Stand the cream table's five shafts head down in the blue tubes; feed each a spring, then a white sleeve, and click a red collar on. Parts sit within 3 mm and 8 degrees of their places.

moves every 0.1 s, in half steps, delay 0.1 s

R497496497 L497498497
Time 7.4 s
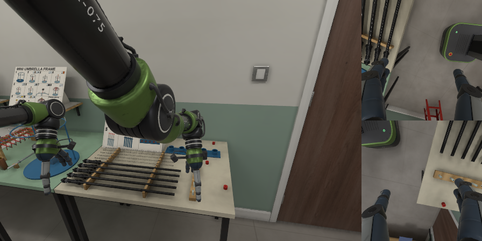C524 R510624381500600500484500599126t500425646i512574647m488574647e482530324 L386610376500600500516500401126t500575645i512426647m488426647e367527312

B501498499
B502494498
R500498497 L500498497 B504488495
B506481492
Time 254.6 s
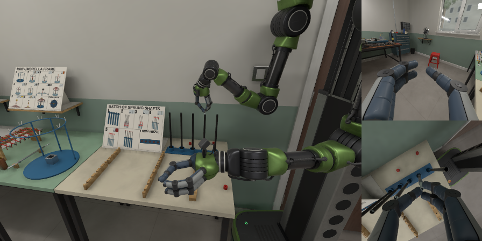C524 R531588485517598507582489444000t500493645i512509647m488505645e609577473 L490582336413508451451503587016t500517646i512484647m488484646e632577366

R503512503
R501512501496500501500
R501512501
R501512501
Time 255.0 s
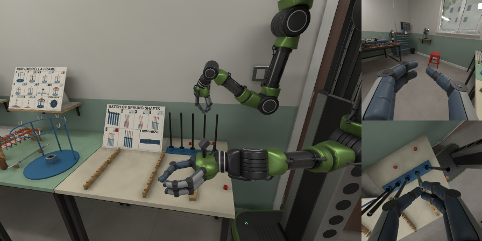C524 R531591485517599503582488445000t500493645i512509647m488505645e611577474 L490582336413508451451503587016t500517646i512484647m488484646e632577366

R501512501499500501500
R503510500
hold
R503502500
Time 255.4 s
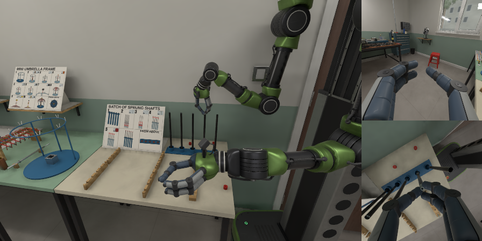C524 R531592485516599502582488445000t500493645i512509647m488505645e612577474 L490582336413508451451503587016t500517646i512484647m488484646e632577366

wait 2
R503492500t500502499i500495498
R501486496t500501500i500499500
R496478479t500499500i500502500m500502500
R491476453t500497500i500503500m500503500
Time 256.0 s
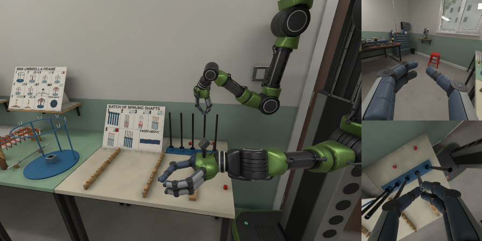C524 R531591485516599502582488445000t500492645i512510648m488504645e611577474 L490582336413508451451503587016t500517646i512484647m488484646e632577366

R483486419t500496499i500504499m500505500
R476502389t500491500i500507499m500509501
R474520372t500491500m500510501
R472532368m500508502
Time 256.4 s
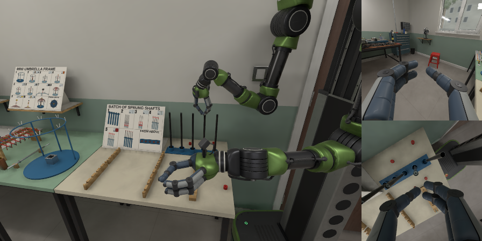C524 R527590472516599502582488445010t500486645i512515647m488511645e606576471 L490582336413508451451503587016t500517646i512484647m488484646e632577366

R474544372499500501500m500505501
R475556377499500504500
R476570384497500506500
R478582388497502508500m500501500
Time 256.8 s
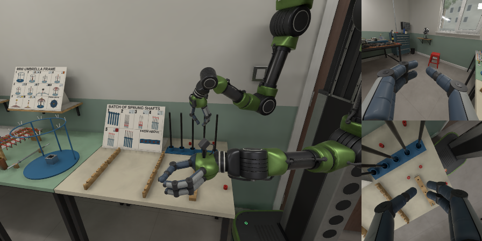C524 R522598451515599503583489445019t500481645i512518647m488517646e602575466 L490582335413508451451503587016t500517646i512484647m488484646e632577366

R479588392497502508500
R479592395497502511500
R479594395
R479596395497500511500
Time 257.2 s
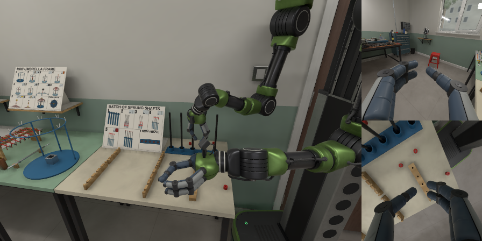C524 R518612433511599502582492444020t500481645i512518647m488518646e600574462 L490582335413508451451503587016t500517646i512484647m488484646e632577366

R477596396497500511500
R477594396497502511500
R477594399497502508500
R479592404497502508500
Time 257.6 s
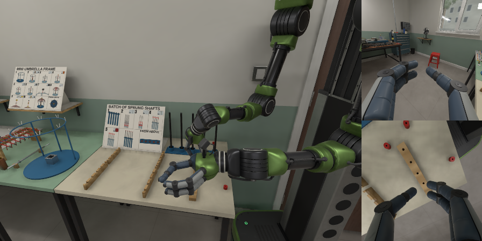C524 R514628415506600501582496444020t500481645i512518647m488518646e595571454 L490582335413508451451503587016t500517646i512484647m488484646e632577366

R483588416497500508500
R487582429
R491574448497500506500
R493566462
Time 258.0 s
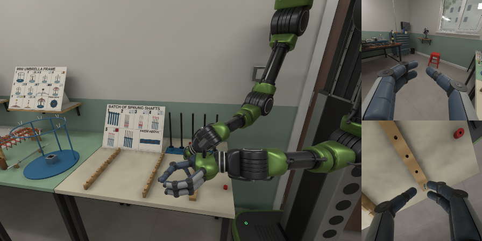C524 R511643401502600501582498443020t500481645i512518647m488518646e587566445 L490582335413508451451503587016t500517646i512484647m488484646e632577366

R496552479
R499536490
R500518497
hold
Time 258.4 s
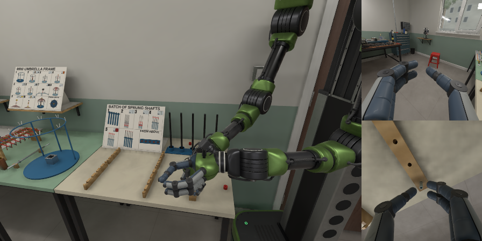C524 R510651397501600500582499443020t500481645i512518647m488518646e584563441 L490582335413508451451503587016t500517646i512484647m488484646e632577366

hold
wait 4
R500500503500500503500t500504500i500495500m500496500
hold
R500500503i500495500m500496500
